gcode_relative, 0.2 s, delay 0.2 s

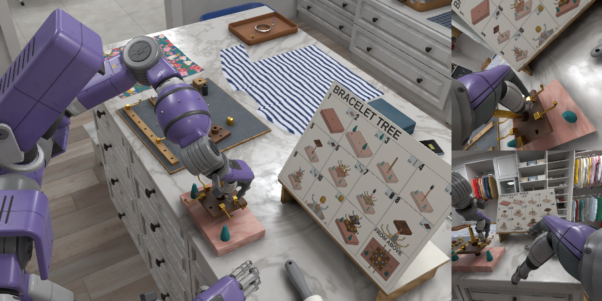R 474 -220 1041, 20 74 -64, 91 11 41, 96, tips 15 -12 123, 21 106 124, 4 106 125, -13 107 122. L 540 46 1010, -8 16 -98, -92 -38 1, 1, tips 15 -35 124, 16 -57 125, 7 -45 63, -10 -43 56. Base. Camera 388 -826 1904, 11 76 -64, 99 -15 0

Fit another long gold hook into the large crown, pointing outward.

T2 G91 G1 X0.1 Y-0.6 Z-3.8 A0.5 B0.4 C0.4 S0.0
